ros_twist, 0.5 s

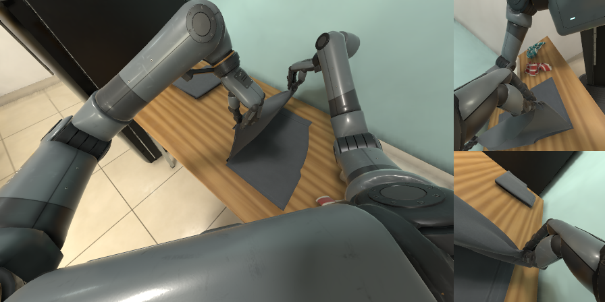R 660 -435 956, 0 0 -100, 90 44 0, 0, tips 16 35 124, 24 51 125, 6 52 126, -13 48 121. L 392 -118 1072, -1 0 -100, 65 76 -1, 0, tips 15 -37 124, 24 -50 125, 6 -51 125, -13 -48 121. Base. Head -12 58. Camera 118 -14 1388, 52 -11 -85, -21 -98 0

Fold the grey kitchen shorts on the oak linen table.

right_twist: {linear: {x: -0.055, y: -0.038, z: -0.025}, angular: {x: 0.00, y: 0.00, z: 0.00}}
right_gripper: {position: 0.000}
right_thumb: {thumb_x: 0.000, thumb_y: 0.000, thumb_z: 0.000}
right_index: {index_x: 0.000, index_y: 0.000, index_z: 0.000}
right_middle: {middle_x: 0.000, middle_y: 0.000, middle_z: 0.000}
right_ring: {ring_x: 0.000, ring_y: 0.000, ring_z: 0.000}
left_twist: {linear: {x: -0.094, y: -0.070, z: -0.046}, angular: {x: 0.00, y: 0.00, z: 0.02}}
left_gripper: {position: 0.000}
left_thumb: {thumb_x: 0.000, thumb_y: 0.000, thumb_z: 0.000}
left_index: {index_x: 0.000, index_y: 0.000, index_z: 0.000}
left_middle: {middle_x: 0.000, middle_y: 0.000, middle_z: 0.000}
left_ring: {ring_x: 0.000, ring_y: 0.000, ring_z: 0.000}
cmd_vel: {linear: {x: 0.000, y: 0.000}, angular: {z: 0.000}}
head: {pan: 0.00, tilt: 0.00}
